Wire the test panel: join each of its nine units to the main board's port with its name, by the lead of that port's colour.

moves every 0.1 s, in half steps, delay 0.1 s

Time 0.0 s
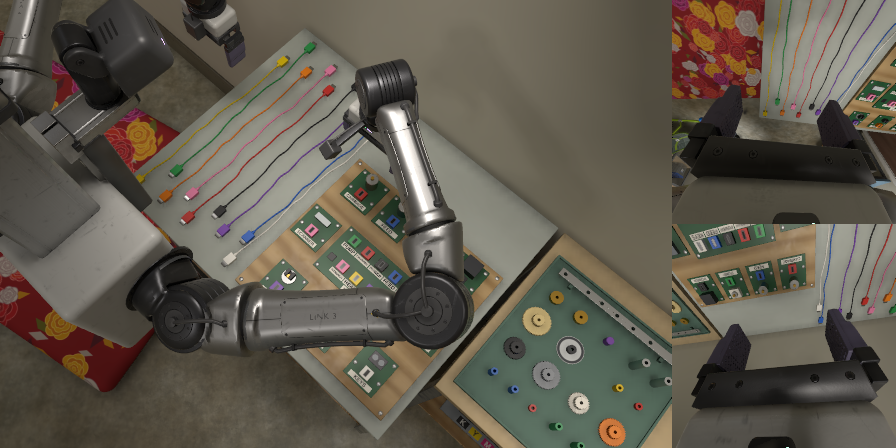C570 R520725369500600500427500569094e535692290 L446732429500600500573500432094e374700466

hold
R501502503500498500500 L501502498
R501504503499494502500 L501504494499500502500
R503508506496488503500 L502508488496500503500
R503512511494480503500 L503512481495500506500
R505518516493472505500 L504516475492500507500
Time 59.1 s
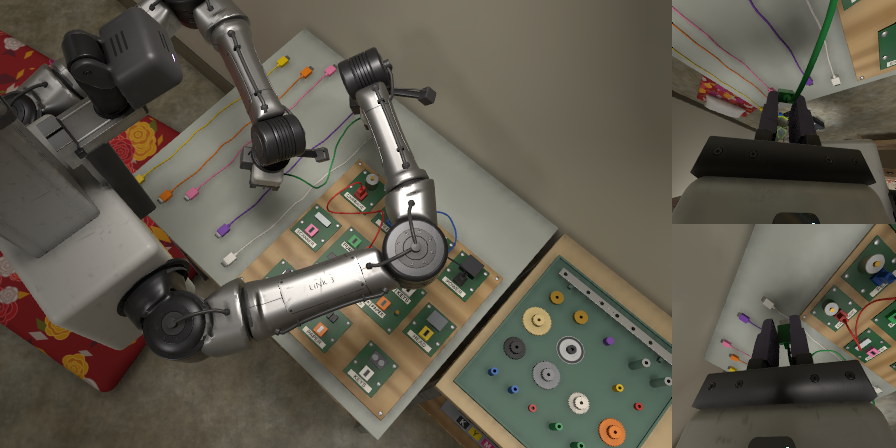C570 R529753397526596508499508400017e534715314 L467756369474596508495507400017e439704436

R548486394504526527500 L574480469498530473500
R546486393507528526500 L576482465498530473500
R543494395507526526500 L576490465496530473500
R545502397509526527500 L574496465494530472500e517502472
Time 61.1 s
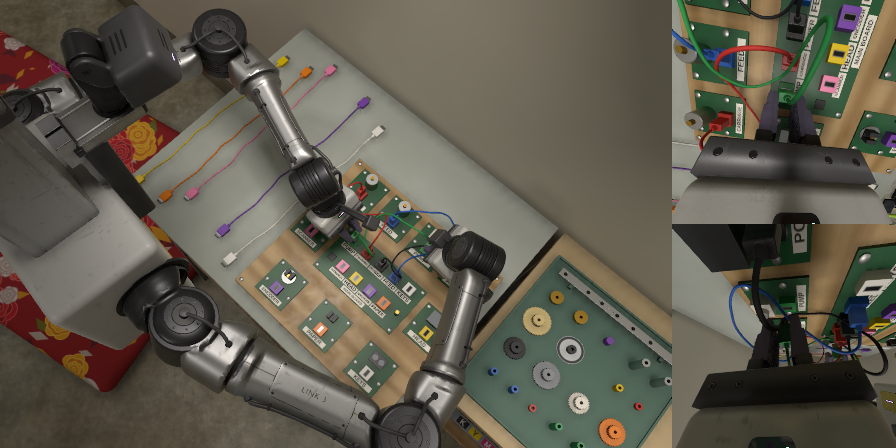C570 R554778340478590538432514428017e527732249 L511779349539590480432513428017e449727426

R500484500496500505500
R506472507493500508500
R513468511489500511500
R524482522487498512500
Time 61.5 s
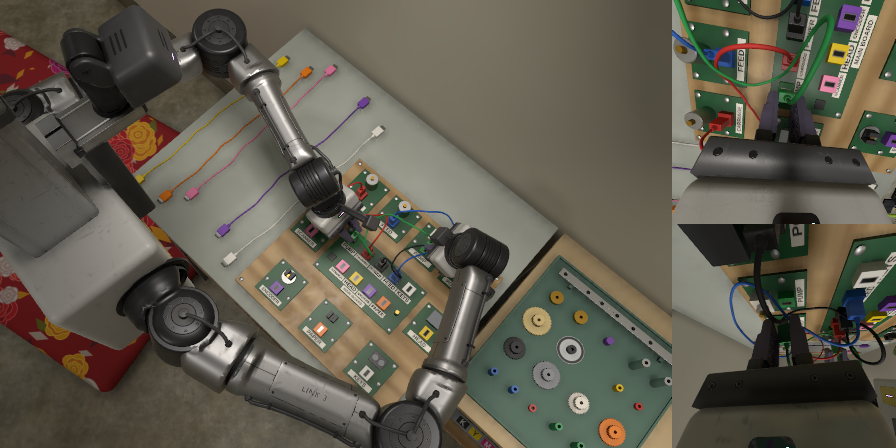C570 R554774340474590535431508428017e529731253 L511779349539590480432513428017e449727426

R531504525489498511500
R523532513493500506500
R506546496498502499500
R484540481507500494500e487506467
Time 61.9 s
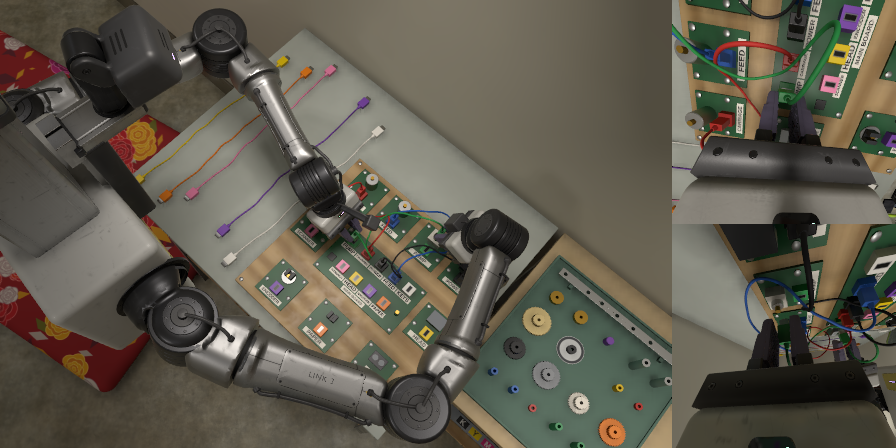C570 R559776344469590529431499427017e532733260 L511779349539590480432514428017e449727426

R470520478513500490500e480496447
R471508480511500489500
R479502488507500492500
hold
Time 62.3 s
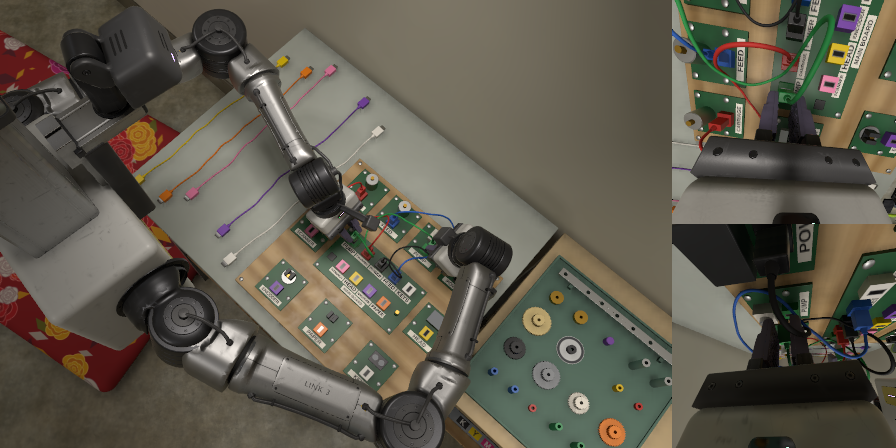C570 R554781340475590535432509428017e528733251 L511779348539590480432513428017e449727426

hold
R500500500
hold
L500502500
R499504502503502497500 L499512502501500498500e500498500
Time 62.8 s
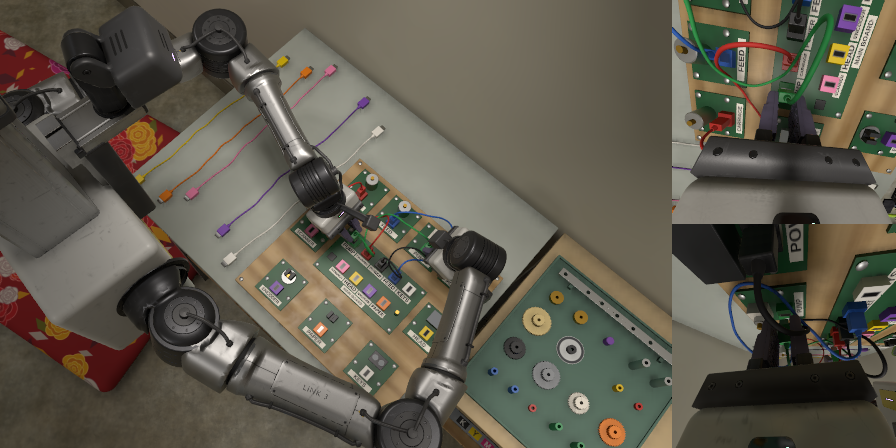C570 R553781339475590536432510428017e528733250 L511779349539590480432513428017e449727426

R499506502507502494500 L501522503
R500510500 L499522502
R501512498 L500518500
R499510497 L500510500
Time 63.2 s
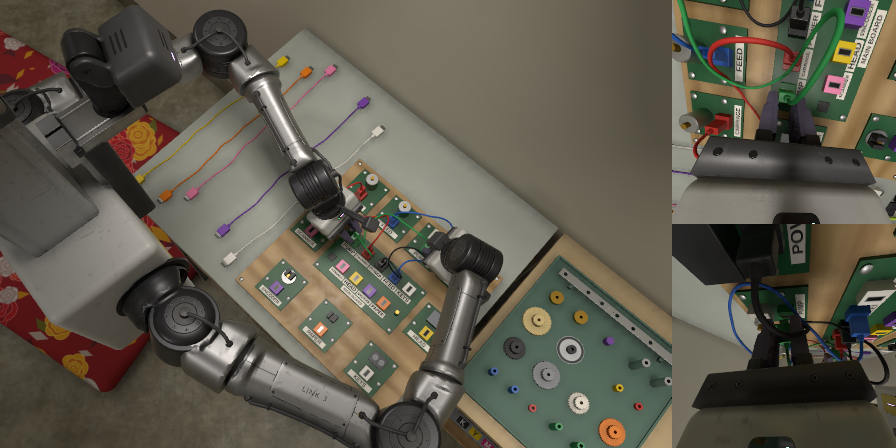C570 R553782340478590539431514429017e527733249 L511782349539590480432514428017e448728426

L498504499
R497504497497500501500 L497504497499500504500
R495504496493500506500 L495504496495500507500
R497506497490500509500 L497506497490500509500
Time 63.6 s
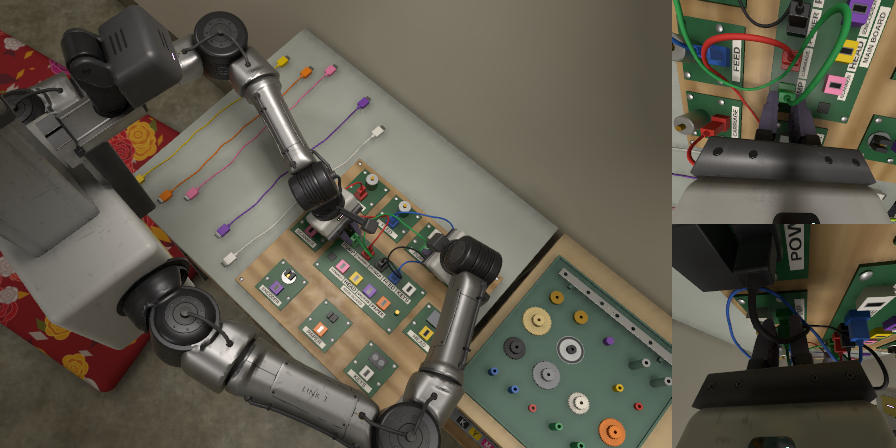C570 R553783339478590538431514429017e527733249 L511783349539590480432514428017e448729426

R498508499487500510500 L498508499487500510500
R501510503487500510500 L501508503489500513500
R501512503490500509500 L501510503491500512500
R501510503493500506500 L501510503
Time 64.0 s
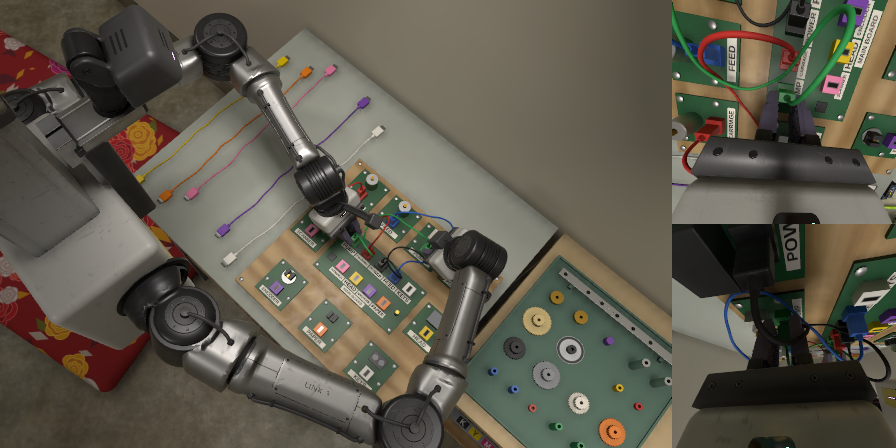C570 R554783339471590531431503428017e529734253 L511783349532591472431502428017e447732427

L499510502499500502500
hold
hold
R500518500 L499516502
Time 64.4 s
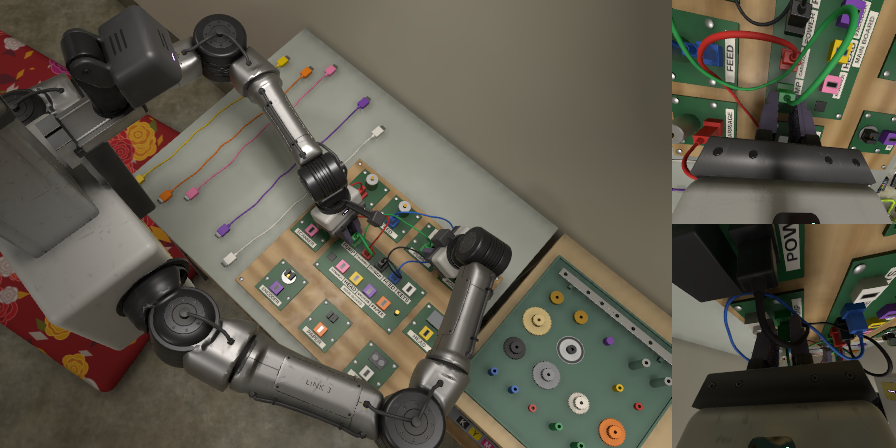C570 R554783340468590530431500428017e529734254 L511783349531590470431501428017e447732427

R500524500 L499522502
R498528499 L499526502
R498528499 L499526502
L499522502
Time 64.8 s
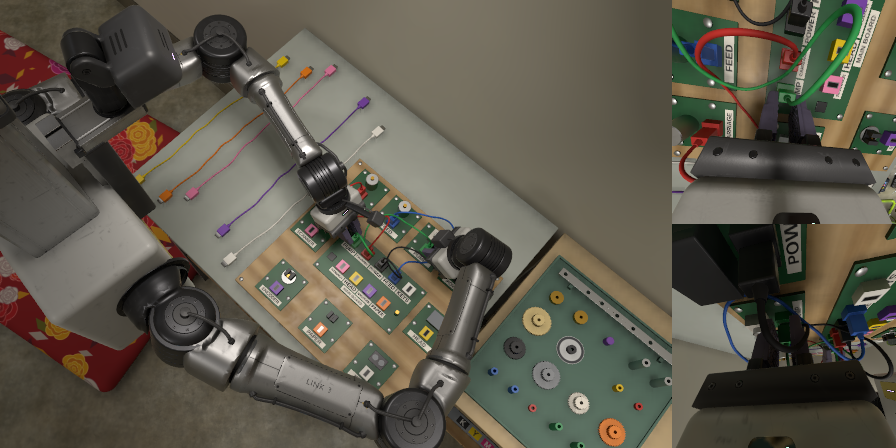C570 R554784340468589531431500427017e529734254 L511785349531590470431500428017e447734427

R497520501 L499518504
R497510501 L499508502
R498500499 L499498502
R498498499 L499496502
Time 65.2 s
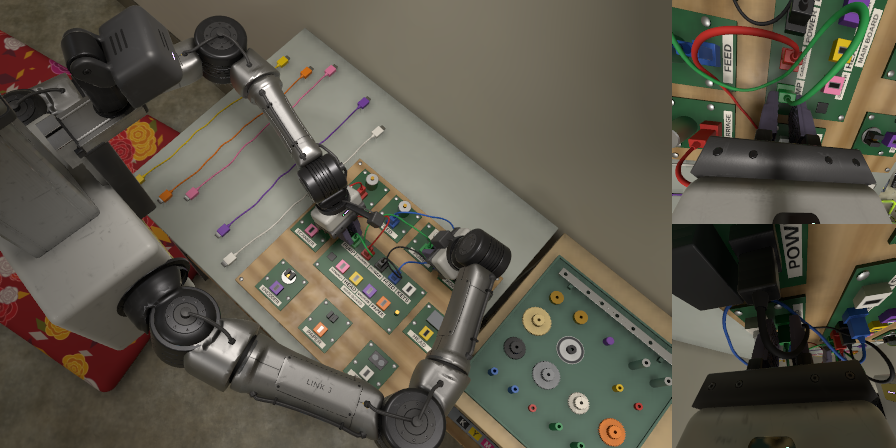C570 R554785340468590530431500428017e529735254 L511785349531590470431500428017e447734427

hold
hold
R498498499500500500510 L499496502500500500510
R498498499500500500504 L499496502500500500508
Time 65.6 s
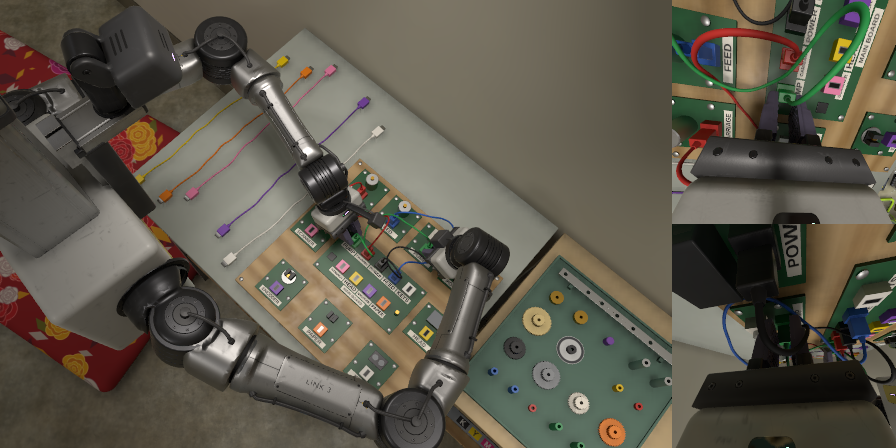C570 R554785340470591530431501428017e529734254 L511785349531591471431500428017e447734427

hold
hold
hold
hold
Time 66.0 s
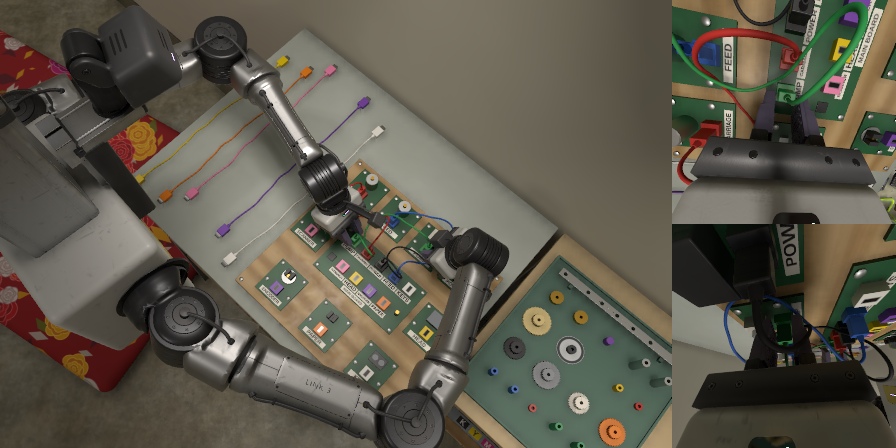C570 R553784339470591530431500428021e529734254 L511785349531591471431500428025e447733427

R503496499 L499496502
R504486495 L496488505
R510470491498498499500 L490470509502498501500
R516450487496496499500 L484448513503496503500e494458515
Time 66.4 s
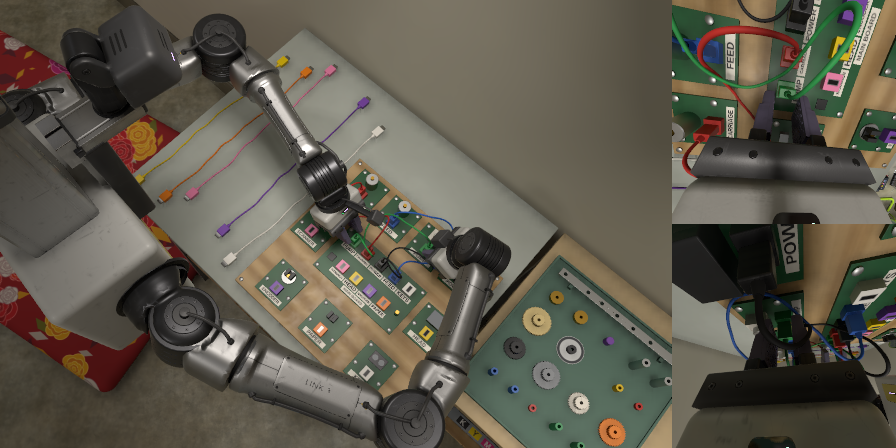C570 R554783339470591530431500428021e529734254 L510783350531591471431500428025e447733428

R514428492494490493500 L481426516506490507500e498438510
R503412503489482485500e503484508 L481408516512482513500e501422498
R489406523485474479500e517462534 L474404511516476519500e505418487
R475412542483472478500e521454551 L466410510517474524500e502418484
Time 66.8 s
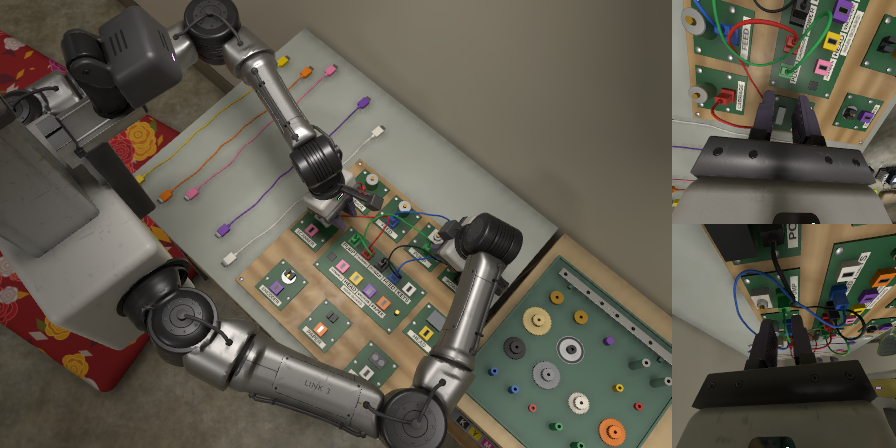C570 R556767338474594522438501422021e530730255 L507767353527594479438501422025e446721429

R462420558483472478504 L456424513515472523500e498434489
R452436567485472477500 L448440516514472525500e493446495
R444450577488472476500 L439460519514472525500e491458501
R442464583488474476500 L432476521511474526500e486464508
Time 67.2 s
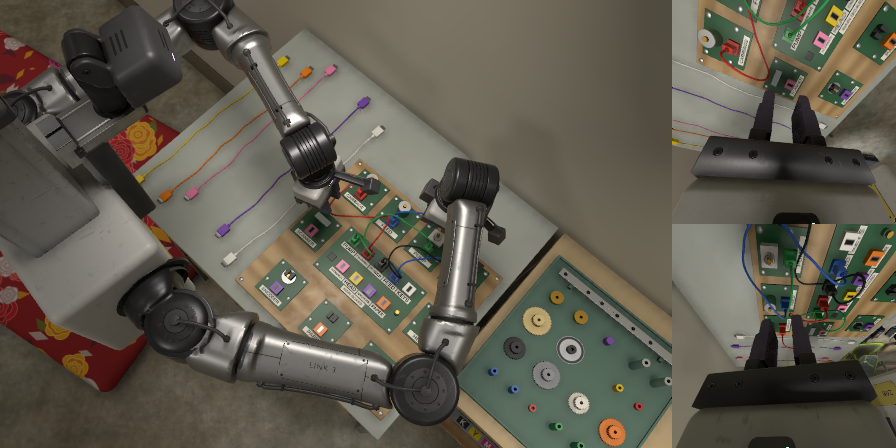C570 R548752350487599507454500411021e534722267 L497752356514599493454500411025e446707427

R440474588490474477500 L426490525509474525500
R439484590492474476500 L421500527509474525500
R436494591492474476500 L414510527509474527500
R438502592493474474500 L412518528506474528500
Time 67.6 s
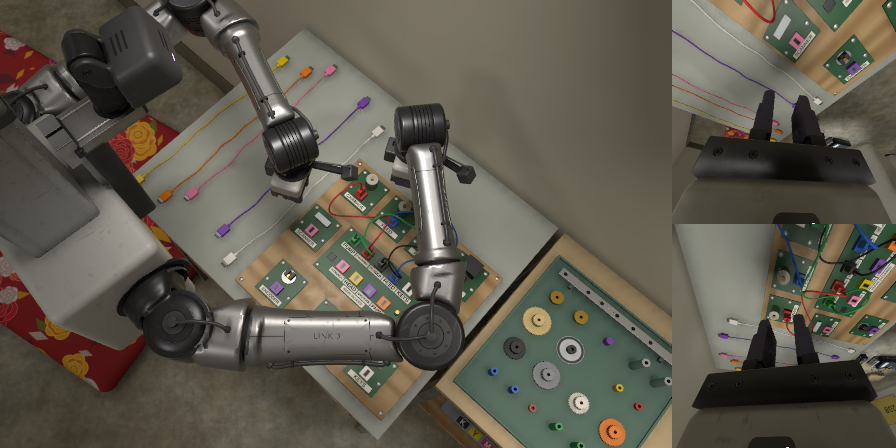C570 R535747368504600499472500404025e537717286 L482750361497600502472501404025e443701430

R438508592495474474500e490480601 L412524528504474527500
R440514593498474473500 L411530530504474527500
R440520593498474473500 L411532530504474529500
R440524593498474473500 L413532530501474530500e469516540
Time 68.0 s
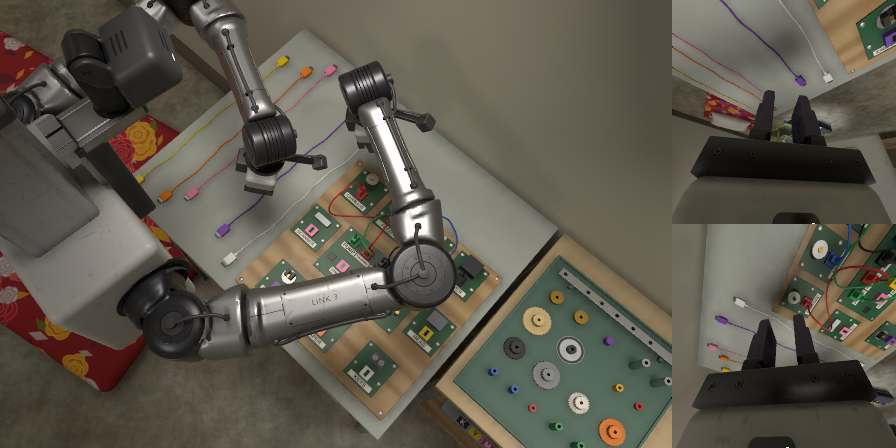C570 R521750389526597498492500400025e534713313 L461756367475597502492500400025e437704439

R441526591499474474500 L416530529501474530500e469522541
R442526589502474473500 L418528528499474530500e467528541
R444530588504474474500 L420526524497474529500e462530543
R442532589505472472500 L420524524495474528500
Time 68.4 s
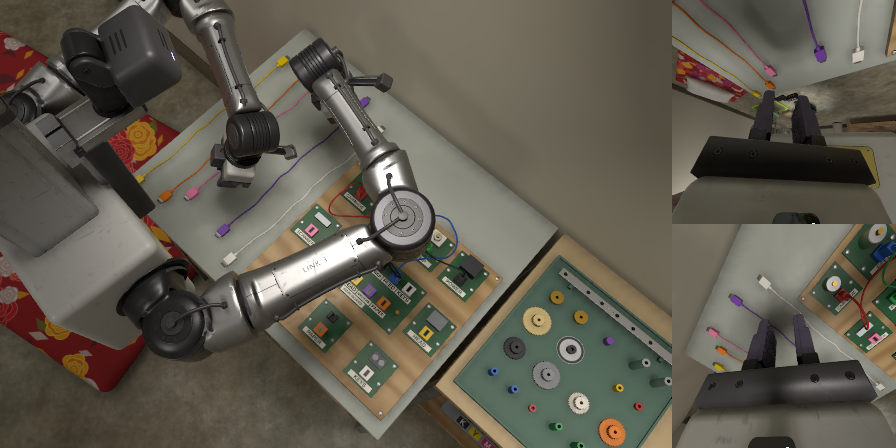C570 R511754406541591504509500400025e529713328 L446761372458590497508500400025e432708446

R441530591505472472500 L422520523495474530500
R440530593506472472500 L423520521495474530500
R442530593508474473500 L424520519493474529500
R440532593510474474500 L422520519492474527500
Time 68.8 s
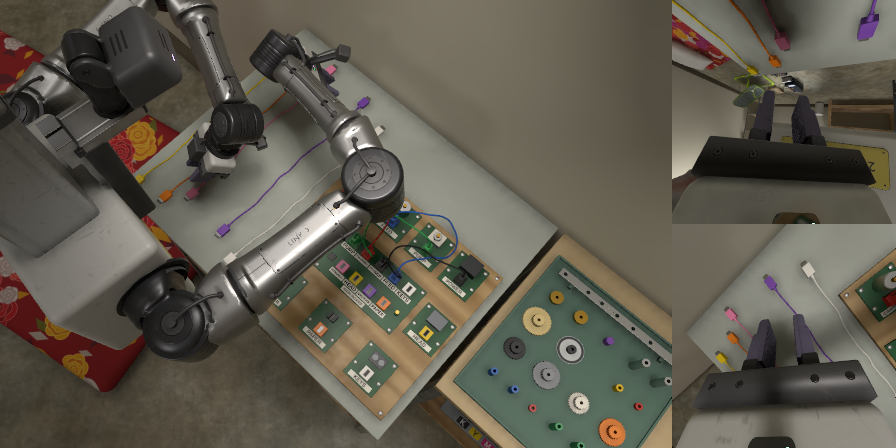C570 R498762427558579518530500405025e515715350 L428766377440578482529500404025e419716457

R438532592509474476500 L422520519490474526500
R438534592511474477500e431516565 L420522518488474525500
R441536591514474475500e428520562 L418526517488474525500
R443540591514474475500e427524555 L416532517489474523500
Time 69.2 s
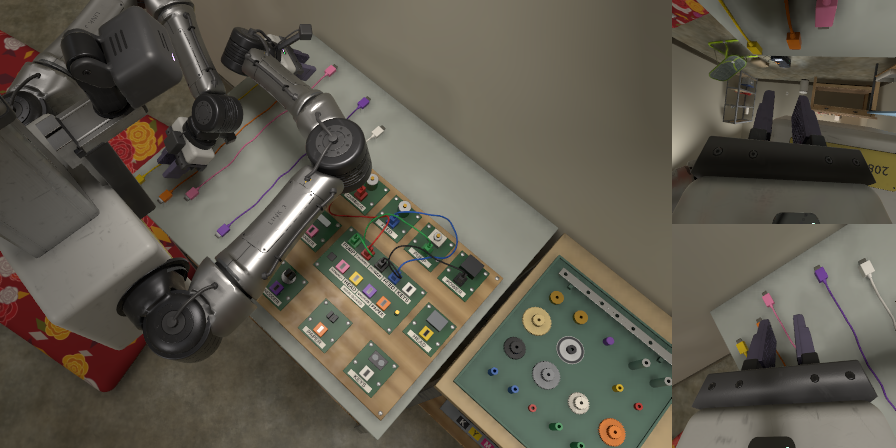C570 R485768446566566535547500412025e501719364 L412771381432564464546500411025e402725466

R445544586516472476500 L418536517487474523500
R449546577515472478500 L423540515485472522500
R459544561516474481500 L437540512486474518500
R471540540515478482500 L458536507488478515500
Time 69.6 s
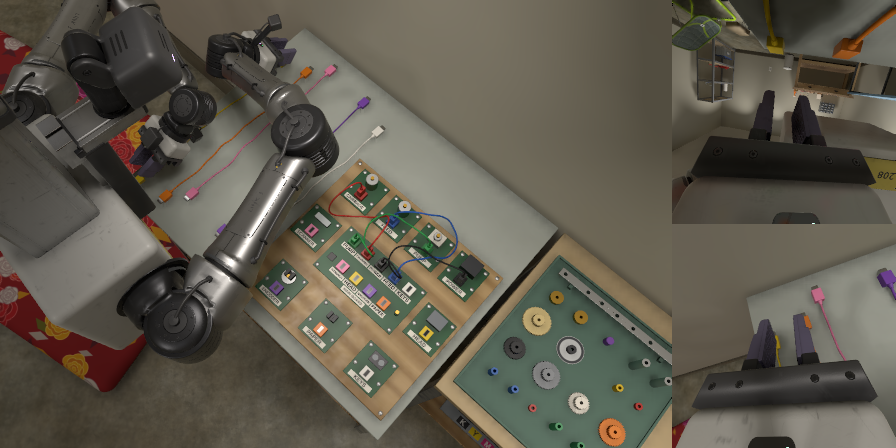C570 R475776460567553552561500421025e490724372 L397778384432551448561500421025e385733471

R487532523512482485500e487538506 L479526505491484512500
R496522509507488492500e501532498 L492518503495488507500
R502512501506494496500e509524493 L499510502497494503500
R502504501503498499500
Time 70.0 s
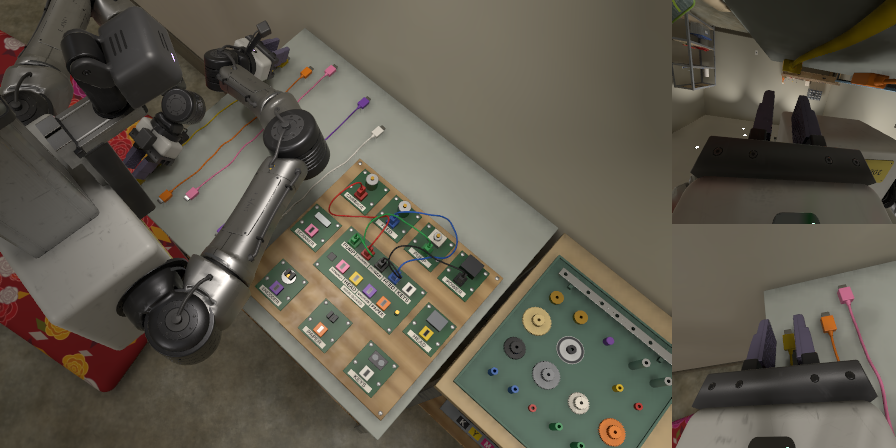C570 R472782464565542563569500428025e486732373 L393783385435543437569500428025e371738472

hold
hold
L500500500
R499506497 L498506499500498500500
R499516497500498500500 L499516497500496500500
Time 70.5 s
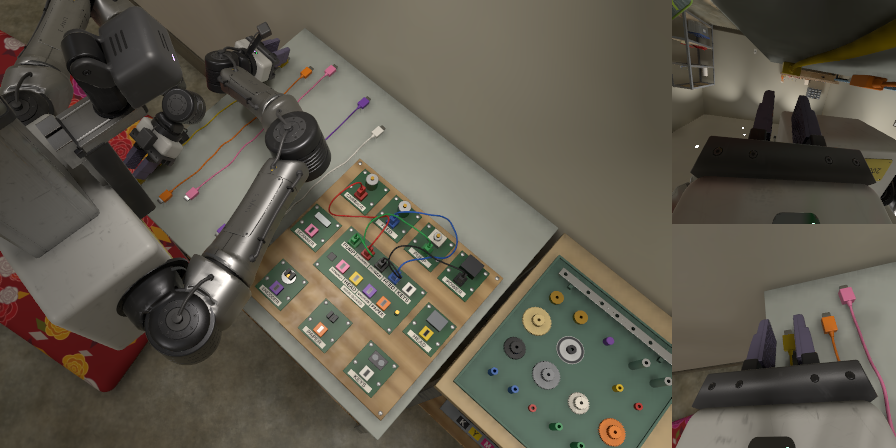C570 R472782465565542563569500428025e486732373 L393783385435543437569500428025e371738472

R499526497 L499524497500494500500
R501530498500498500500e499526497 L499526497
R498528499500498500500e500532496 L499524497500496500500
R500522500e503532493 L501520498
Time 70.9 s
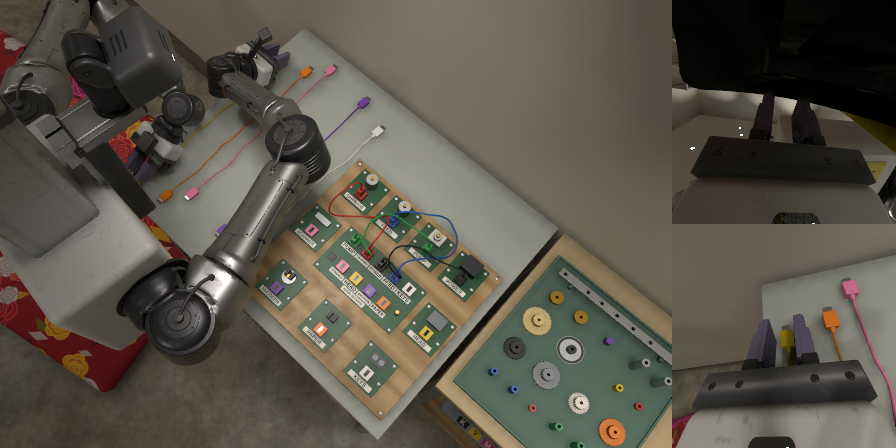C570 R472787464564542564570500429025e486737373 L393788384437542435572500430025e370741471

R500514500 L500514500
L500506500
R500502500 L500502500
hold
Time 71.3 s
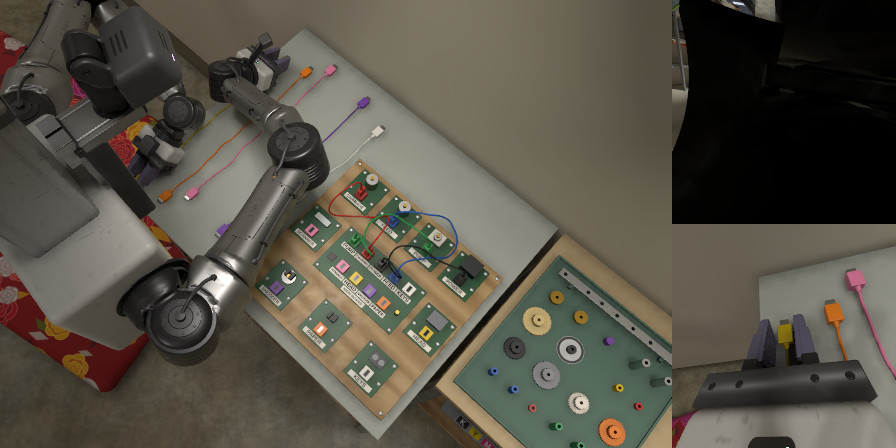C570 R472790464564542564571500429025e486740372 L393790384437542435572500431025e370742471

R500500500500500500475 L500500500500500500475
R500500500
hold
hold
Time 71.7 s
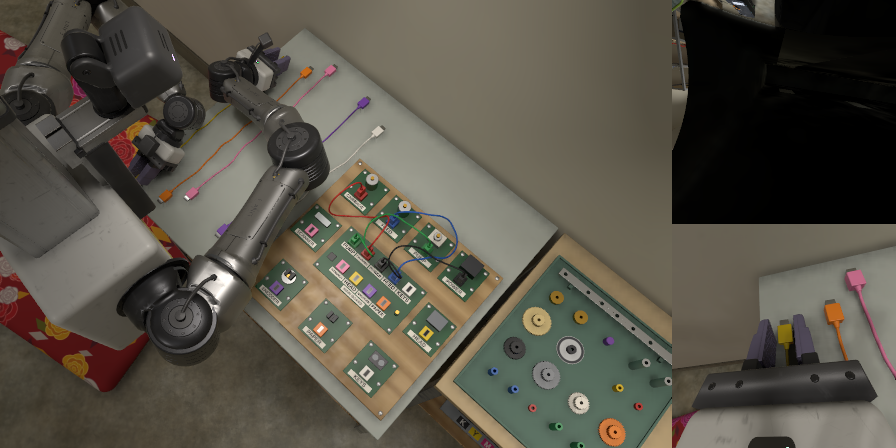C570 R472790464564542564571500429021e486740372 L393790384437542435572500431018e370742471

hold
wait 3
R501492498499502502500 L500494500503504499500
R504480495496506505500 L503484499505508498500e521486502
R510462485492512510500 L512470496509514493500e540474503
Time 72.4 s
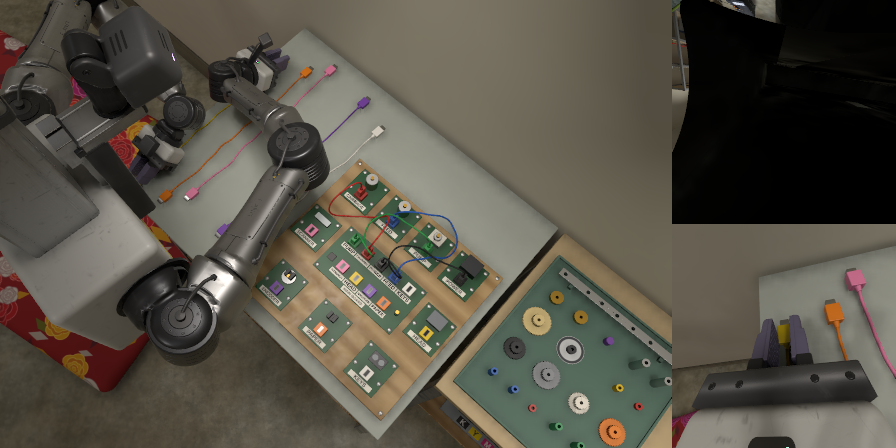C570 R472789464564543563570501429017e486739372 L393789384437543436571500430017e372741471

R519448473488518515500 L524456494511518489500e561464498
R529434449488522521500 L541444488514524486500
R539430427487524523500 L554440483515526484500
R548432411487524523500 L563442475515526482500
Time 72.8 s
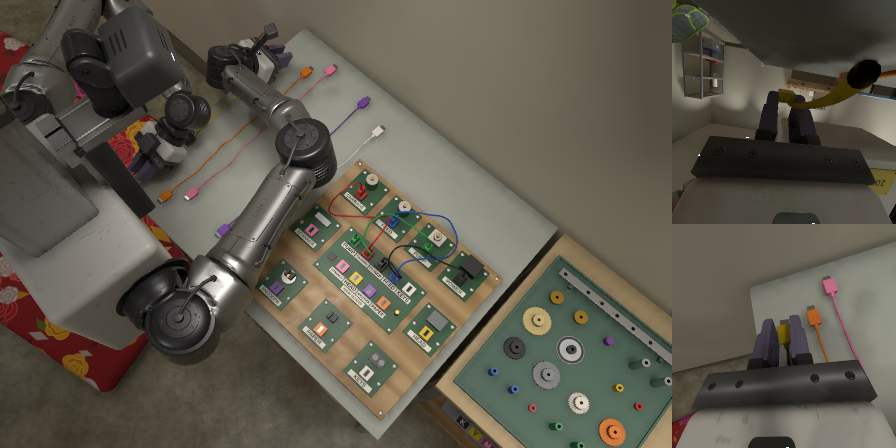C570 R475780458566553553562502421017e492733370 L397781383433552447562501422017e382735471

R550440406488524521500 L567448472514526482500
R548448400488524521500 L567456472514526480500
R548454399489524522500 L569462471512524479500
R549458397491524524500 L570466469511524478500
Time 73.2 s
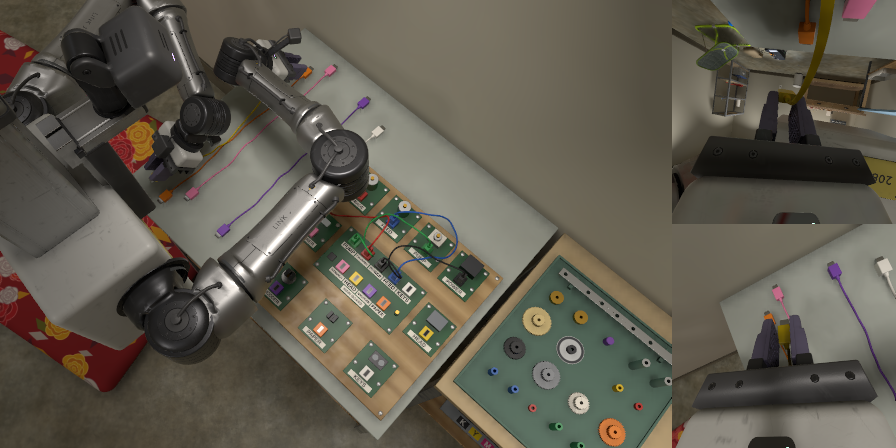C570 R486766437563569535546503411017e510725356 L412770377433568469545503411017e410722463

R550462395491524524500 L573468468511524478500
R550464393492524525500e559438420 L573472466511524478500
R549468392493524523500e555428414 L574474465509524476500
R549470390494526526500e554432401 L575476463508526475500
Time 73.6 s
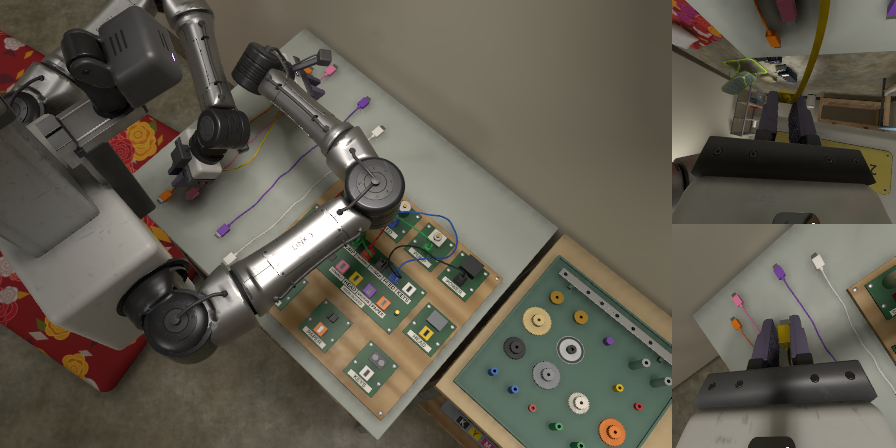C570 R494759418556579523533505406017e520721344 L425764372439578483532504405017e423715454

R547476390496524526500e550458393 L577478462508526473500
R547476392496524526500e546472389 L578478460508526473500
R547478392498524527500e541492385 L579476458506526472500
R549480392498524527500 L578476460504528474500
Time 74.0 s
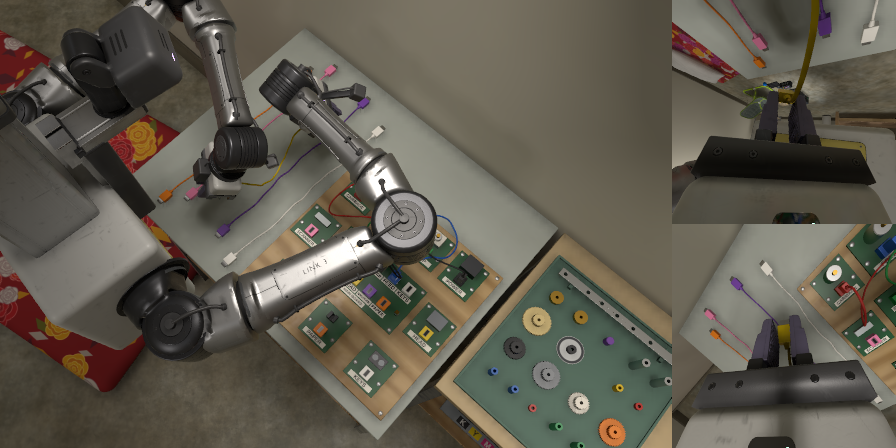C570 R505752394543590512513506401017e532710317 L443758363455589500512506401017e438705437

R549482392501524526500 L580478460502528473500
R549484392501524526500 L583478459502526473500
R549486392503524525500 L583478459502526473500e527472442
R549488392503522525500 L583480459500526472500e523474447
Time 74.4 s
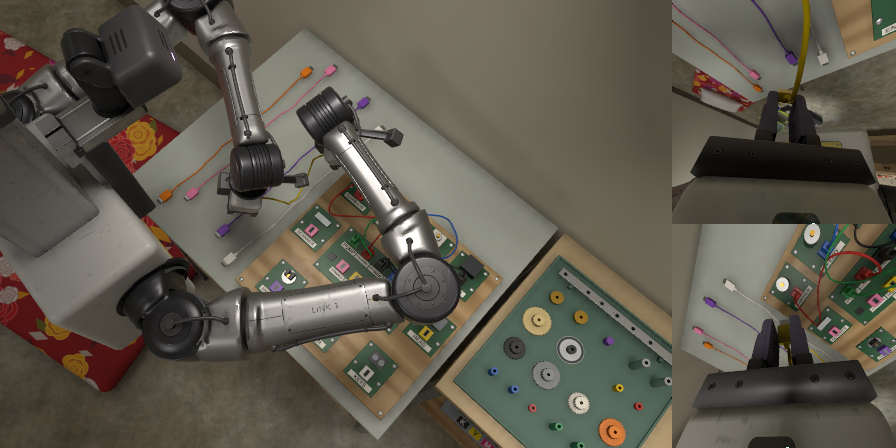C570 R515748372527596507495508400017e537712291 L460754354473596509494507400017e445699425

R548490394504522523500 L580482460498526473500
R550492395504522523500 L579484462497524475500
R550494395506520522500 L579488462497524475500
R550498395508520523500 L579492462497524475500
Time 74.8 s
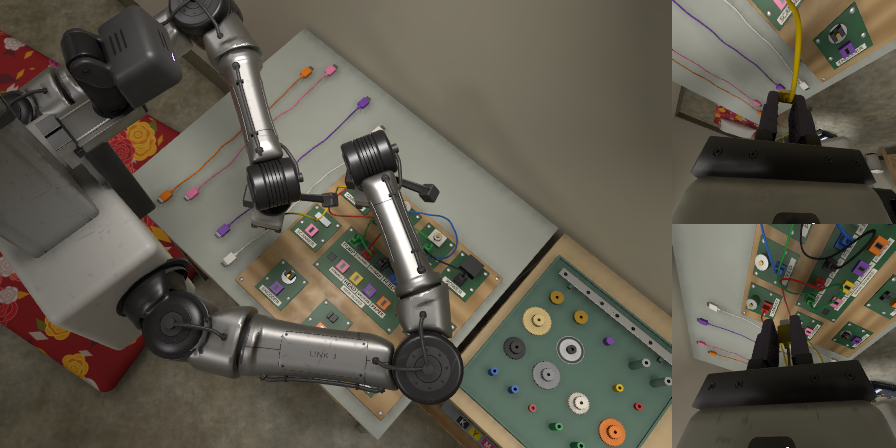C570 R525746350511599507478509403017e533716264 L476750346492599511478509403017e450697415

R550502395508520523500 L577498462495526474500
R552510396507520520500 L574506465494526476500
R551514397509520521500 L571514466492526477500
R550522399512522520500 L567524466492526477500
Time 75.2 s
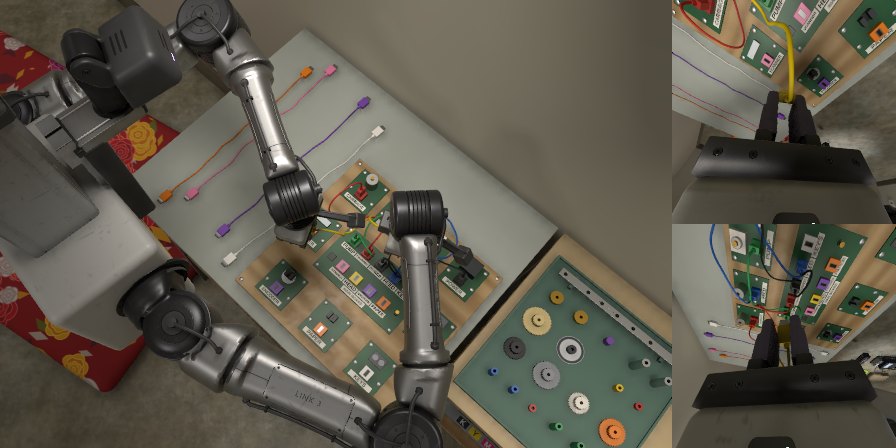C570 R536747328498599513463511408017e523720241 L492750339511599507462511408017e453699408

R549532401512522520500 L564534467490526477500e511524483
R548546405512522520500 L558548471490526477500
R542558414514520518500 L551560475489528479500
R536574424514522518500 L543576478488528480500
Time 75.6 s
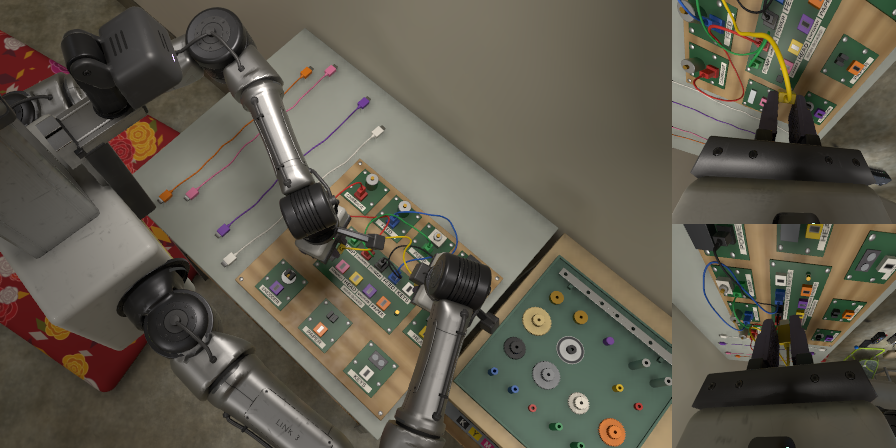C570 R546755308486596522448512415017e512723226 L505758332527596498448512416017e456706405

R530586439515522517500 L533584481486526480500
R520588459514518514500 L520582488488524482500
R512580475511514511500 L510570495490520487500
R504560489508510507500 L504552500494512493500
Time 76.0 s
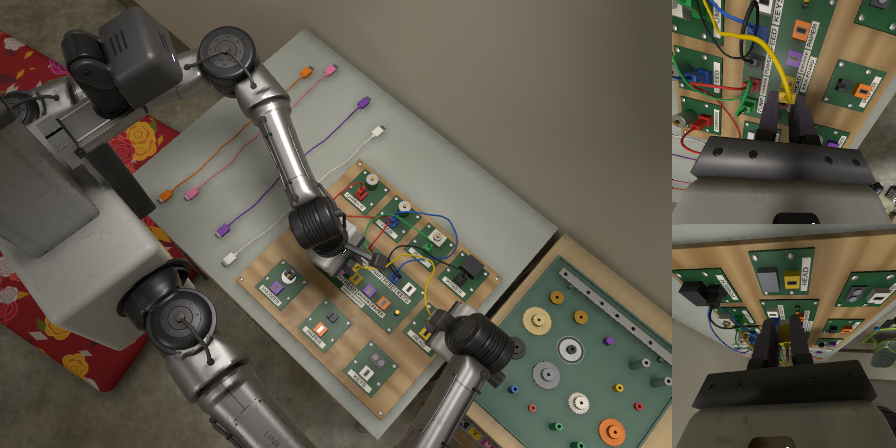C570 R551772297479591535436514425017e506724220 L511773328537591484435514425017e456719408

R501538496505506504500 L502532501496506494500
L500514500499504497500
R500504500
hold
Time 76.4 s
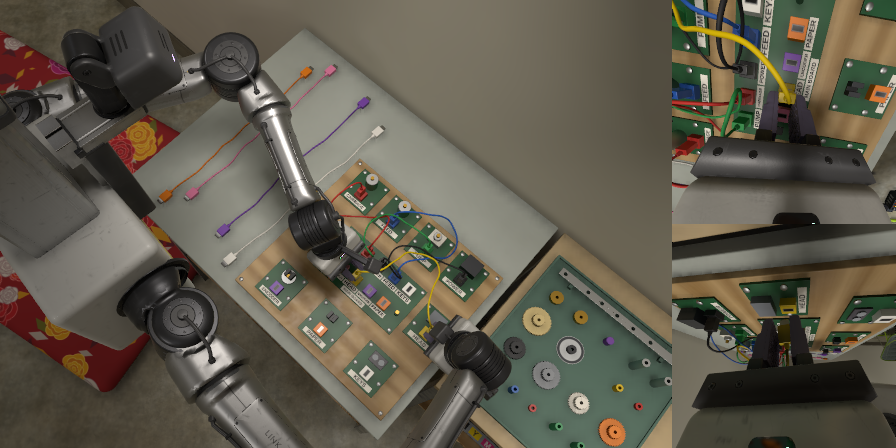C570 R551779296478590538432514428017e506724220 L511779328539590480432514428017e456722409

hold
R497512501500502500500 L500510500498500499500
R496522500 L500520500e499504502
R496524500 L499524502e500504500
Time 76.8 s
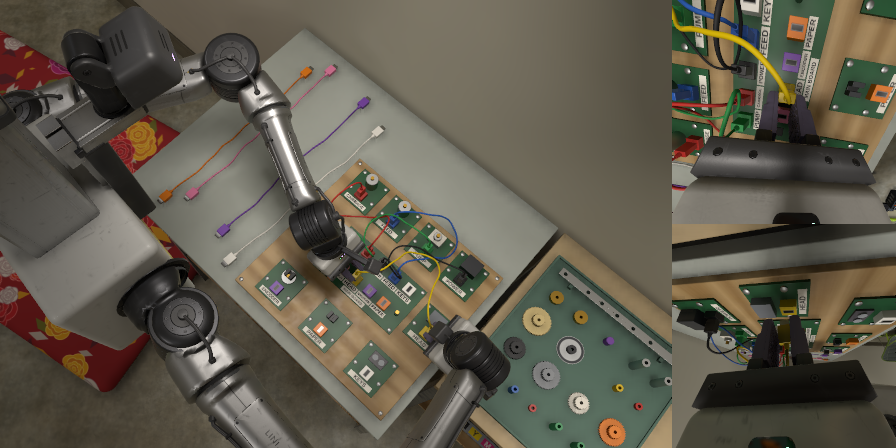C570 R551780296478590538432514428017e506724220 L511780328539590480432514428017e456722409

R498516499 L499516502e503506499
R501510498 L498510499
R499504497 L499504497
R497504497497500503500 L497504497497498503500
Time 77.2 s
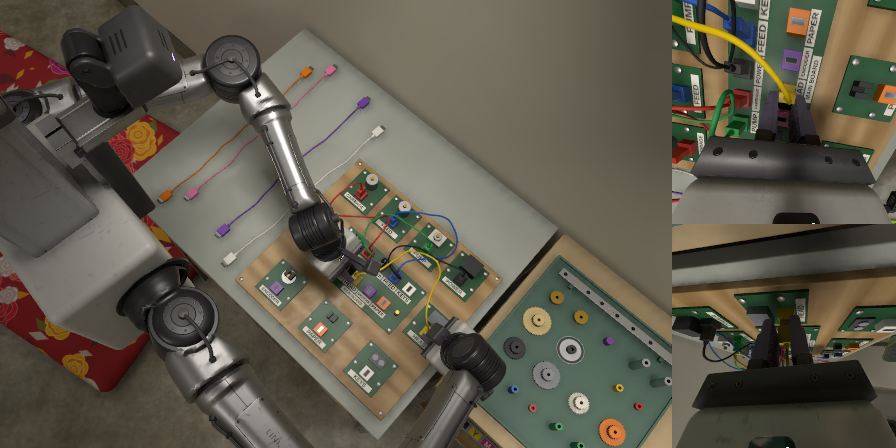C570 R551783296478590539432514428017e506724220 L511783329540590480432514428017e456724409

R496506494493500506500 L496504494493500506500
R497506497490500509500 L497506497492500510500
R498508499487500510500 L498508499489500511500
R501510503486500509500 L501510503489500511500
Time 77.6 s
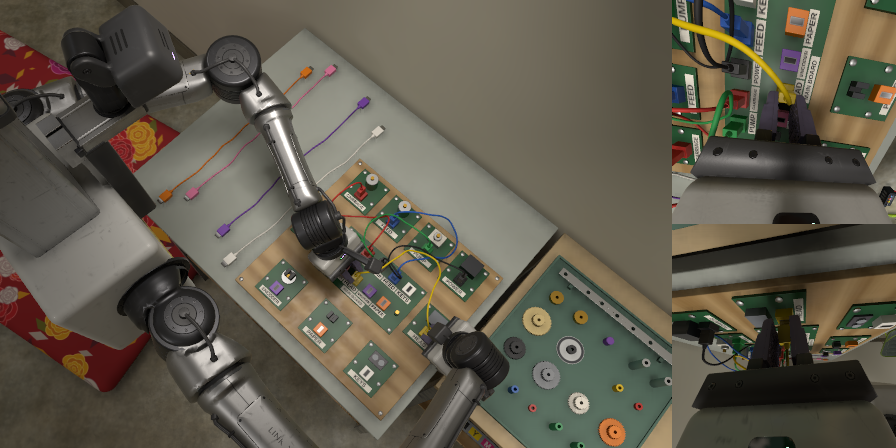C570 R551783296474590535431508428017e507724221 L511783328536590476432508427017e456725409

R503512503488500508500 L501510503490500509500
L501510503495500507500
R501510503496502500500
hold
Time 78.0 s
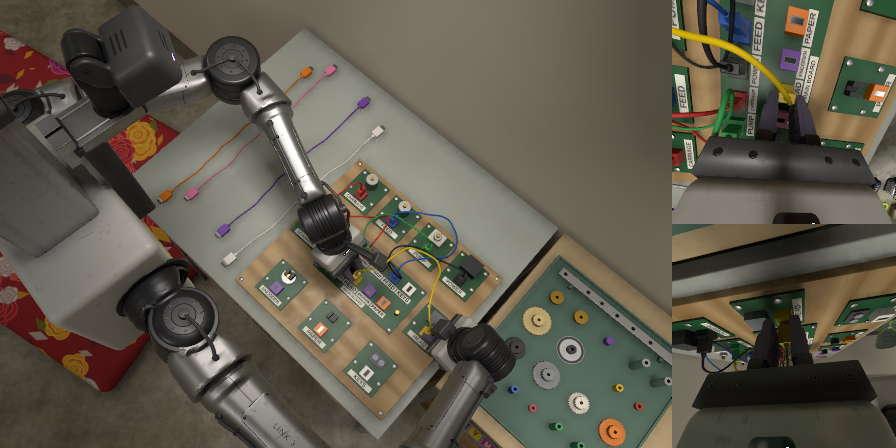C570 R551783296469590530431500427017e510725224 L511784329531590470431500427017e455728411

hold
R502516501 L500514500
R502524501 L499520502
R500526500 L499524502
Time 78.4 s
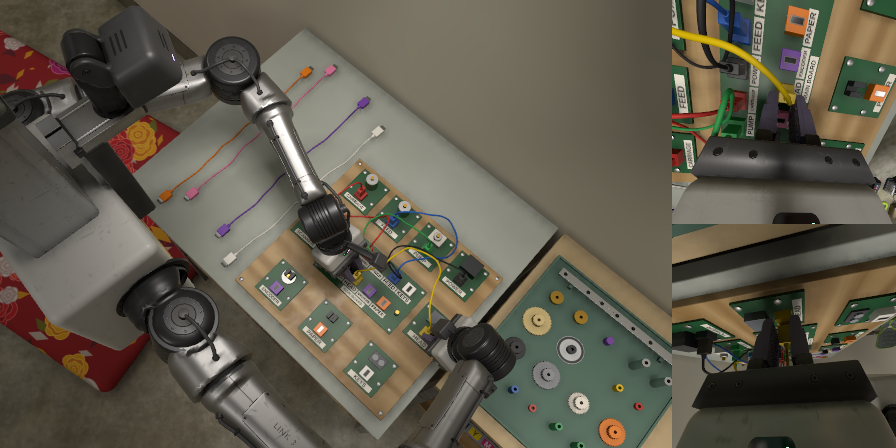C570 R551784296468590530431500428017e510725224 L511784329532590470431500427017e455728411

R500528500 L499528502
hold
R500518500 L497518501
R500508500 L499508502
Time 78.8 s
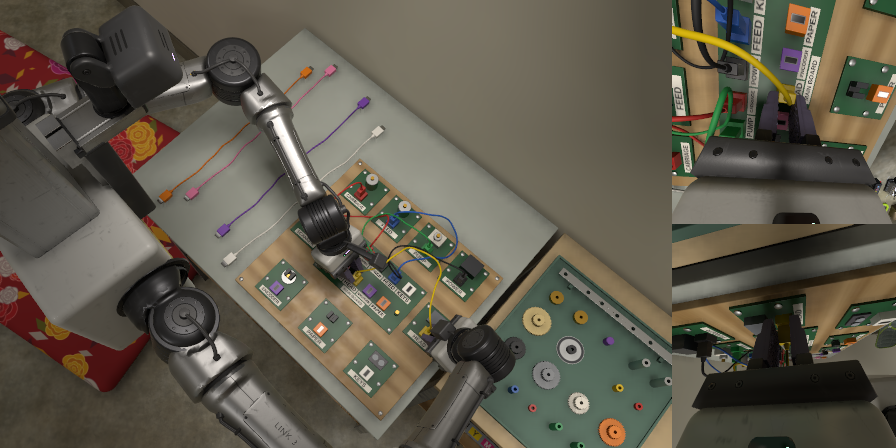C570 R551785296468590530431500427017e510725224 L511785329532590470431500427017e455729412

R500500500 L500500500
R500498500 L500498500
hold
hold
